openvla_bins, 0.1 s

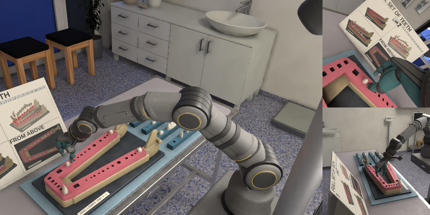R -315 163 981, -7 84 54, -84 -34 42, 14, tips 13 21 105, 13 59 105, 5 36 61. Base. Camera 1608, 7 -84 -54

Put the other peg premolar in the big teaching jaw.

136 114 141 128 128 128 42 128 128 128 128 128 128 128 128 128 128 128 128
